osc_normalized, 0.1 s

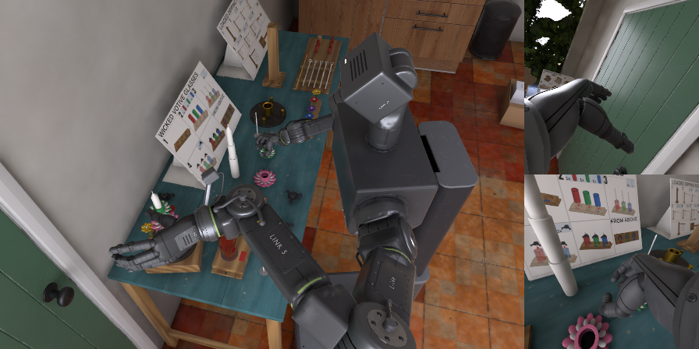R 331 -431 886, 52 25 -81, 42 -91 0, 13, tips 14 21 91, 14 55 91, 5 37 62, -8 34 56, -17 33 50. L 540 233 1450, 91 -33 -26, -39 -90 -21, 81, tips 13 10 103, 18 -89 104, 3 -89 105, -11 -90 102, -24 -88 86. Base. Camera 301 610 2066, 1 -62 -78, -100 4 -5

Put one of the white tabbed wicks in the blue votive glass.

[-0.032, -0.125, 0.029, -0.001, -0.002, -0.088, 0.68, 0.001, 0.009, 0.001, 0.000, 0.000, 0.000, 0.000, 0.000, 0.000, -0.006, 0.000, 0.000, 0.000, 0.000, 0.000, 0.000, 0.000, 0.000, 0.000, 0.000, 0.000, -1.00, 0.000, 0.000, 0.000, 0.000, 0.000, 0.000, 0.000, 0.000, 0.000, 0.000, 0.000, 0.000, 0.000, 0.000, 0.000, 0.000, 0.000, 0.000]
